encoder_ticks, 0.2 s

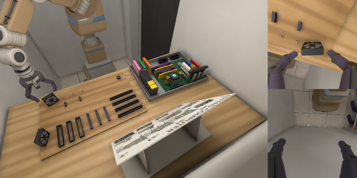R joints 153 4 -145 69 -85 71 35, 404 -243 380, 0 0 -100, 0 100 0, 126, tips 0 -74 146, 0 74 147. L joints -43 138 -15 83 -22 39 -34, 360 590 88, 0 0 -100, 93 37 0, 74, tips 0 46 146, 0 -44 147. Torso joints 480. Base. Camera 117 1165 602, -26 -59 -76, -90 44 -3
3786,2093,399,2837,1080,2855,2451,126,0,-74,146,0,74,147,1562,3615,1883,2989,1802,2489,1666,74,0,46,146,0,-44,147,480,0,0,2048

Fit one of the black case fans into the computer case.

3786,2093,399,2837,1080,2855,2451,126,0,-74,146,0,74,147,1533,3606,1896,2982,1812,2473,1670,74,0,46,146,0,-45,147,480,0,0,2048
